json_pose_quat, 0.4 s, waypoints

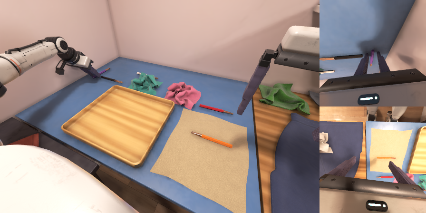R 435 -68 188, 0 0 -100, 0 100 0, 128. L 536 740 18, 55 21 -81, -29 96 5, 32. Base. Head 32 42. Camera 141 44 398, 63 39 -67, 53 -85 0
{"right": {"position": [0.435, -0.068, 0.188], "rotation": [0.000, 0.000, 1.000, 0.000], "gripper": 0.128}, "left": {"position": [0.536, 0.740, 0.018], "rotation": [0.303, -0.132, 0.941, 0.068], "gripper": 0.032}, "base": [0.000, 0.000, 0.000], "head": [0.558, 0.733]}

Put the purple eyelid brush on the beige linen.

{"right": {"position": [0.435, -0.069, 0.188]}, "left": {"position": [0.536, 0.740, 0.017], "rotation": [0.303, -0.132, 0.942, 0.068], "gripper": 0.028}, "head": [0.561, 0.733]}
